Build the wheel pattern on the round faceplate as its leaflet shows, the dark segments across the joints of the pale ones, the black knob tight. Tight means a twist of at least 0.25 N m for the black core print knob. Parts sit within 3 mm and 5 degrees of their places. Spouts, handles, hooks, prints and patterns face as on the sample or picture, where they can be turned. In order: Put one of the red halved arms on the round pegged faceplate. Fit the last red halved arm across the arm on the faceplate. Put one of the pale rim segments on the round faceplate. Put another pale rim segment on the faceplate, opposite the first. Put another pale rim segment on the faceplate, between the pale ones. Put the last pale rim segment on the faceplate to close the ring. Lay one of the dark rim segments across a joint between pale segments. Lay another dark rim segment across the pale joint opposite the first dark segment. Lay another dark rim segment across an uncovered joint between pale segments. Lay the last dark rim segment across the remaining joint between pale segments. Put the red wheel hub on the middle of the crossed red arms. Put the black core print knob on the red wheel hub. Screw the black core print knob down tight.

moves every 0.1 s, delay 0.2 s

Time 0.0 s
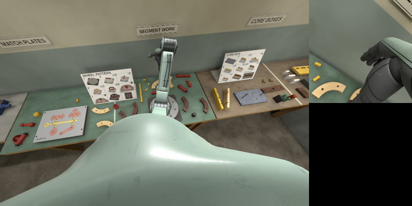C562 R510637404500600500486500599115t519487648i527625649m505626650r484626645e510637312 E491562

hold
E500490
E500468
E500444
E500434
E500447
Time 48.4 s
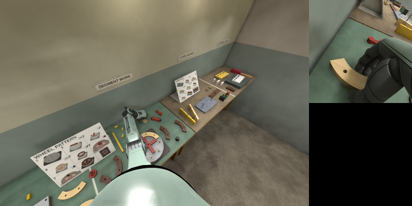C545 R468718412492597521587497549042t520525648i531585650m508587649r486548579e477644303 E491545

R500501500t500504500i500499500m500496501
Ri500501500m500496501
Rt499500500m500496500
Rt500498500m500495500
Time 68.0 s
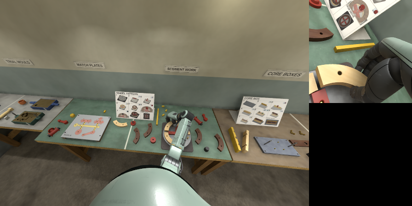C545 R539702384500600501446499584030t520531648i530580649m508580649r486552567e522656285 E491545

R500514501498500501500
R501513501
R501512500
R500513500
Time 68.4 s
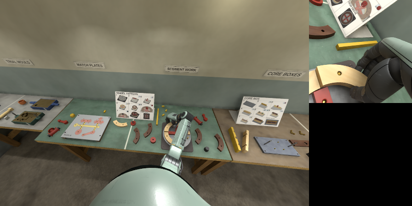C545 R539707384499600499446500584030t520531648i530580649m508580649r486552567e522656285 E491545

R500516500501500500500
R500513500
hold
hold
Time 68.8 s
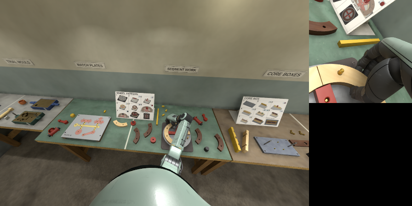C545 R540710385499600500446500584030t520531648i530580649m508580649r486552567e522656286 E491545

R500506500t502522494i499490497m499489496
R500504500t501500500i500499500m500499500
R500502500t500499500i500501500m500501500
R500499500
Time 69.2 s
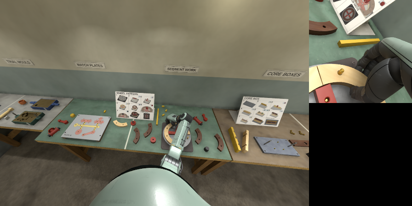C545 R540710384499600500446500584031t520530648i531580650m508580650r486552567e522656285 E491545

R500493500t499500500i500501500m500501500
R499485500i500501500m500501500
R495476500500502500500t500496500i500505500m500505500r500500501
R488472501500505500500t500493500i500509500m500508500r500498505
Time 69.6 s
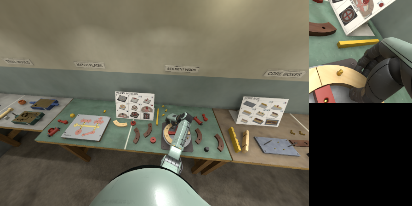C545 R539707384499600500446499584035t520528649i531582650m508582650r486552567e522656284 E491545

R472477502500508500500t500490500i500511500m500511500r500499506
R456485503500510500500i500509500r500499506
R449493503500510500500i500504500r500499506
R448497503500510500500r500498505
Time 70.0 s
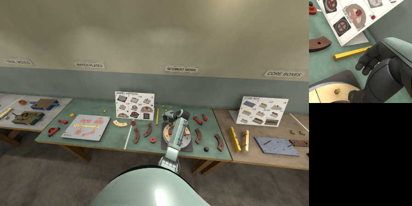C545 R525696385499600500458499591056t519519649i531594650m508593650r486551574e515659282 E491545

R449500503500510500500r500498505
R449500503500510500500
R449500503500510500500
R449500503500510500500
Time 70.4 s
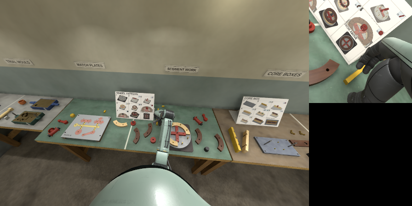C545 R502696387500600500473500596057t519518649i531594650m508594650r486548580e505662277 E491545

R448500504500510500500
R448500503500510500500
R449500503501510501500
R449500503501511501500
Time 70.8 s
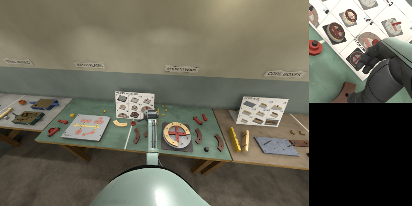C545 R482696388500600499487501599057t519518649i531594650m508594650r486548580e497662276 E491545

R449500503500511500500
R449500503500510500500
R449500503500510500500
R448500504500510500500
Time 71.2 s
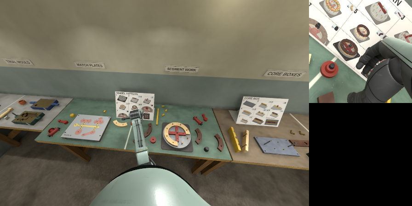C545 R456696390500600500505500600057t519518649i531594650m508594650r486548580e487660279 E491545

R448500504500510500500
R449500503500510500500
R449500503500510501500
R450501503500510501500
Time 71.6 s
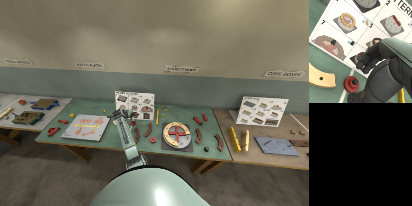C545 R436696391500600500519500598057t519518649i531594650m508594650r486548580e475654286 E491545

R455508502500509500500
R461515502500509500500
R472519502500508500500
R485520501501505501500
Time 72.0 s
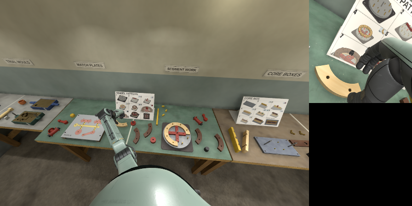C545 R416700392500600499534500594057t519518649i531594650m508594650r486548580e460645294 E491545

R495516500501503501500
R500507500
hold
hold
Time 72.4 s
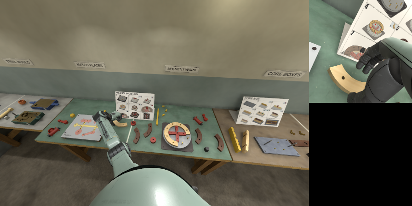C545 R411707393500600500539500592057t520518649i531594650m508594650r486548580e456641296 E491545

R500501500t500501500
R501509500t500504500i500496500m500496500
R501518501499501500500t500505500i500495500m500495500
R501522502t500505500m500495500
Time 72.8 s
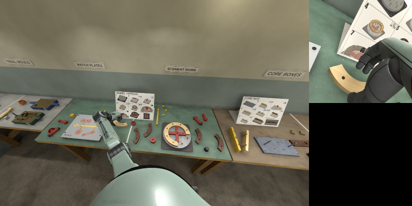C545 R412710393500600500539500592054t520520649i531592650m508592650r486548580e457641296 E491545

R501520502t500504500i500495500m500495500
R501516501t500504500i500495500m500495500
R501510501m500495500
R501505500t500504500i500496500m500495500
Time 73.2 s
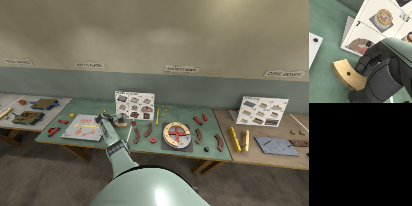C545 R412717393500600499540501592044t520524649i531587650m508586650r486548580e455638298 E491545

R500502500t500504500i500496500m500501500
Rt500504500i500496500m500502500
Rt500504500i500496500
Rt500506499m500496499
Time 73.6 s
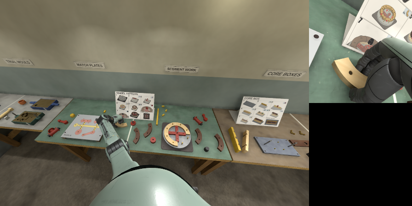C545 R412719394500600499540501592037t520528649i531583650m508585650r486548580e454637299 E491545

Rt502522494i499490497m499487496r500500497
Rt504536487i498482494m499481493r500500496
Rt505540484i497480493m499481492
Rt504540485i497479494m499480493r500500496
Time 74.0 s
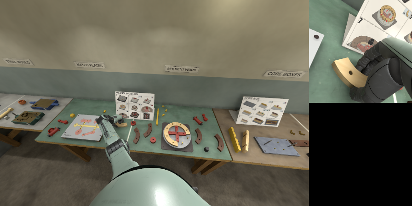C545 R412719394500600499540501592032t520531648i531581650m508582649r486548577e455637299 E491545

R500495500i498478493
R500489500t503533489i499481495m499484495r500500497
R501481500500499500500t503528491i499484495m500487495r500501497
R503474499500497500500i498485496r500501497
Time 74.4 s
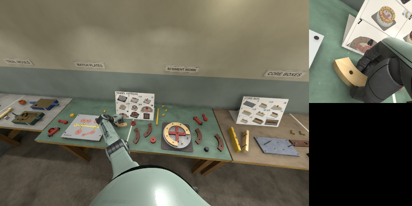C545 R412715394500600500540501592031t520531648i531581650m508582650r486548573e455638298 E491545

R509470497500495500500t503532489i498483495m499484494r500501497
R515469495500494500500t504536487i497481494m499482493r500501497
R519471494500494500500t504540484i497479493m499481492
R527477491500494499500r500501498
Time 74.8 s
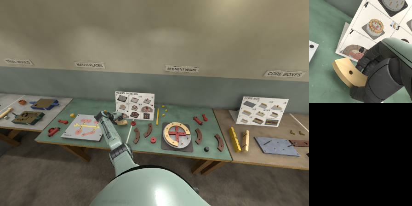C545 R416704392500600500534500594031t520531648i531581650m508582649r486550570e461645293 E491545

R535483488499494499500r500502499
R542489486499493500500
R548494485500492500500
R552497484500492500500
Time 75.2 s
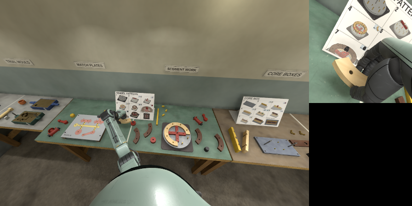C545 R430695387500600500524500597031t520531648i530581650m509582649r486552568e472654285 E491545

R552497484499492500500
R551498483499491499500
R551498483499491499500
R551498484500492500500
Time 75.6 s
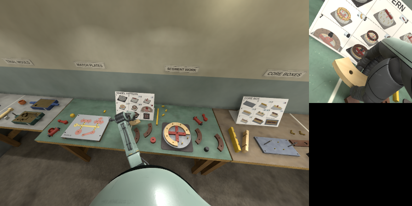C545 R453694380500600500511500599031t520531648i530581650m509582649r486552568e486662274 E491545

R551497484500492500500
R551498483499492499500
R551498483499492499500
R550497484500492500500
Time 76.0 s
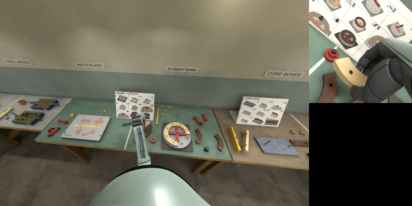C545 R476693372500600500498500600031t520531648i530581650m509582649r486552568e495666263 E491545

R550497484500492500500
R551498484499492499500
R551498484499492499500
R551497484500492499500
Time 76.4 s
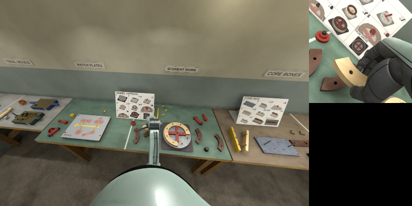C545 R498692365500600500485500599031t520531648i530581650m509582649r486552568e501667257 E491545

R551497483499492499500
R551497483499492499500
R551497484499492500500
R551498484499492500500
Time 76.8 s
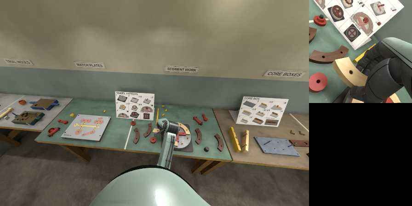C545 R521690357500600500472500596031t520531648i530581650m509582649r486552568e505667256 E491545

R551497484499492499500
R550498484499492499500
R550499484499492499500
R550505484499491499500
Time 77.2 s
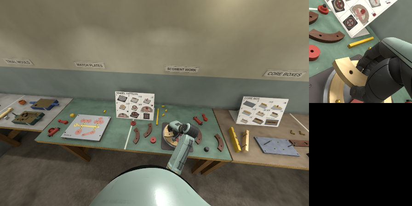C545 R544689350500600500460500592031t520531648i530581650m509582649r486552568e514666260 E491545

R548513485499491500500
R535519489500493500500
R518521494500496499500t503539485
R506515498499498499500
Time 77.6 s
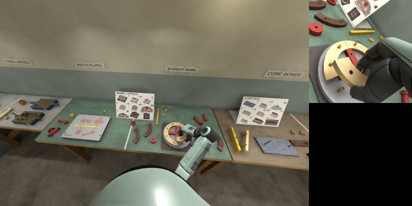C545 R563694343500600500449500586031t520531648i530581650m509582649r486552568e523663263 E491545

R501506500499499499500
hold
Rt502532489i499482495m499484494r500500499
Rt502527491i499485495m499486495
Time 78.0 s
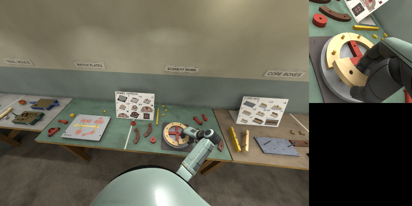C545 R566698343501600499447501585031t520531648i530581650m509582649r486552568e525663264 E491545

R499502500501500499500i499485496
R498505500503501499500
R499507500
R500508500
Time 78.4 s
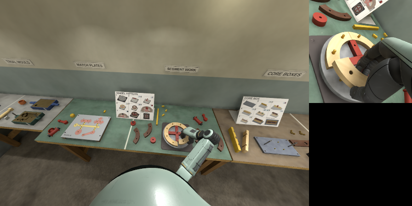C545 R565700343501600501447500585032t520531648i531581650m508582649r486552567e523663262 E491545

R500508500501500500500
R500508500
R500506499
R499503499t502532490i498483495m499484494
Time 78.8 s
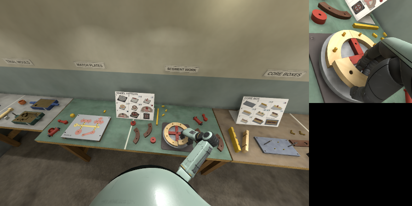C545 R565703343501600503448499585032t520531648i531581650m508582649r486552567e522664262 E491545

Rt503536488i498481494m499482493
Rt504539485i498479493m499480492
hold
R500501499
hold
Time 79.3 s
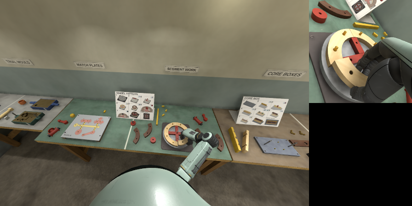C545 R565704343501600503448499585031t519531648i531581650m509582649r486552567e522664261 E491545

R500504498500500499500
R500507498501500499500
R499510498501500499500
R499512499
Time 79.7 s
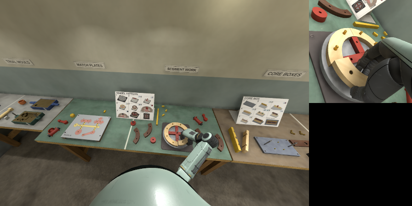C545 R565706343502600504448498585031t519531648i531581650m509582649r486552567e522664261 E491545

R499514499
R499517499499499500500
R499515499
hold
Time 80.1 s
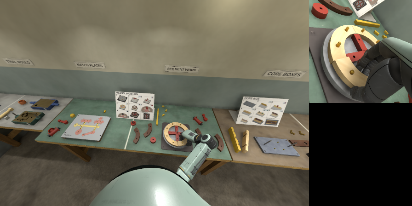C545 R565710343503600504448498585031t519531648i531581649m509582649r486552567e521664261 E491545

R499508499499500500500t505540485i497480494
hold
Rt504538486i497481494m498482493
R500506499t502519495i499491498m499491497
R500504500t500499500i501500500m501500500
R500502500i501500500m501500500
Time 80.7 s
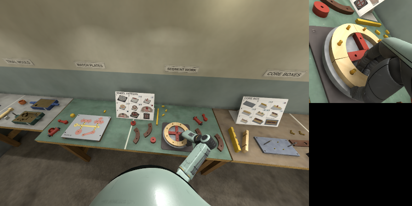C545 R565710343502600504448498585032t519531648i530581650m508582649r486552567e521664261 E491545

R500500500i501501500m500501500
R500495500t500500499i500501500
R500489500t500499500i500501500m500501500
R497480501500498500500t500495500i500505500m500505500r500499501
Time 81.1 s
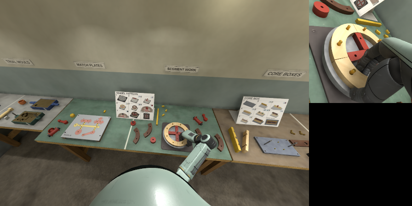C545 R565709343502600503448499585036t519528648i531583650m509584650r486552567e521664260 E491545

R493472501500496500500t500491500i500510500m500510500r500498506
R481474503499493500500t500490500i500512500m500511500r500496508
R465482507499489501500i500507500m499507500r500497508
R455490509499487501500t501497500m499502500r500499507
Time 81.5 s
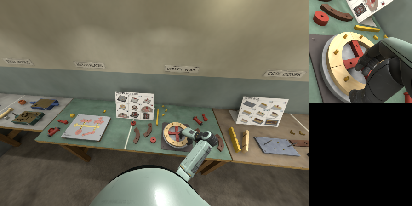C545 R561699344502600503443499582052t519521648i531592650m509592650r486550572e521664262 E491545

R451496509500488501500
R450499509500488501500r500500503
R450501508500487501500
R450501509500487501500r500500501
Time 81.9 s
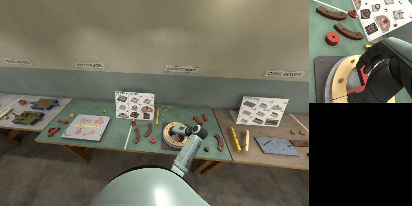C545 R540696348502600503428499569058t520518648i531595650m508595650r486548579e516665263 E491545

R450500509499488501500
R451500509499488501500
R451500509500487501500
R450500509500487501500
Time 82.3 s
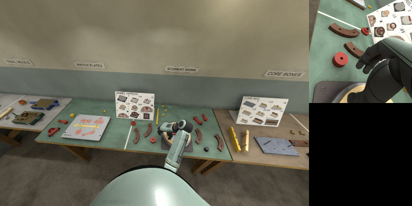C545 R518696352501600501416500554058t520518648i531595650m508594650r486548580e511665265 E491545

R450500509500488501500
R450500510500488501500
R450500510500487501500
R451501509500487501500
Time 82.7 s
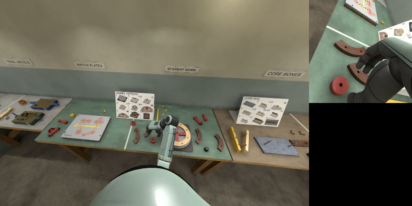C545 R495696356501600501407501537058t520518648i531595650m508594650r486548580e506664269 E491545

R451501509500488501500
R453507509500488501500
R456516509500488501500
R468522506500490501500
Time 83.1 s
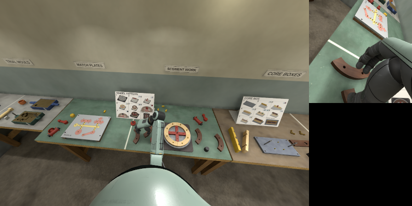C545 R474697360501600501402501518058t520518648i531595650m508594650r486548580e501662276 E491545

R484522504500492501500
R496516501500495501500
R500507500
hold
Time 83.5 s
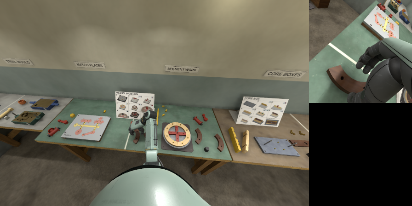C545 R465706361500600500400500505058t520518648i531595650m508594650r486548580e498661280 E491545

hold
R500501501
R499509501t500504500i500496500m500496500
R498518501t500505500i500495500m500495500
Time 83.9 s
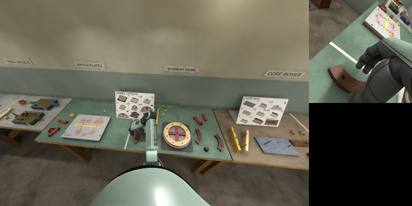C545 R465707361500600500400500505058t520518648i531595650m508594650r486548580e498661280 E491545

R498522500
R498521500501500500500t500504500i500495500m500495500
R498516500i500495500m500495500
R499510500t500503500
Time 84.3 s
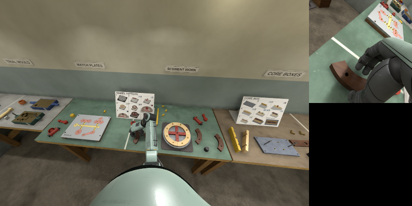C545 R464716362500600500400500505048t520522648i531589650m508589650r486548580e498661279 E491545

R500505500t499503500i500495500m500495500
R500503500t499503500i500495500m500495500
Rt500503500m500501500
Rt500503500i500495500m500502500
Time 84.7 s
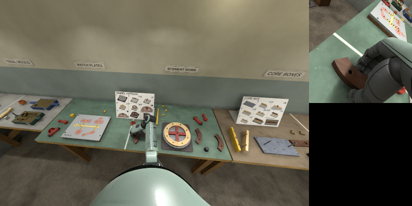C545 R463719362500600501400500506037t519526648i531582650m508583650r486548580e498661279 E491545

Rt500503500i500495500
Rt501506499i499497499m500496499
Rt502522495i498490497m500487496r500500497
Rt504537488i497483494m500481493r500500496
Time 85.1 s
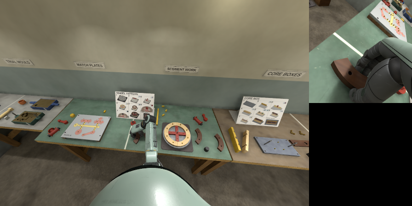C545 R463719362500600501400500506035t519528648i531580650m508583649r486548580e498661279 E491545

Rt504540485i497480493m499482493
Rt504540485i497478493m499481493r500500497
R500499500r500500497
R500495500r500500497
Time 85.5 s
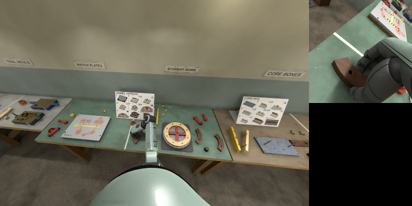C545 R464719362500600501400500505031t519531648i530580650m508581649r486548575e498661279 E491545

R500490500500501500500t504536487i498479493m499482493r500501497
R500483499500504500500t503529491i499482495m499485495r500501497
R501477499500508500500t502527491i499484495m499486495r500501497
R503471499500513500500t503532489i498482494m499484494r500501497
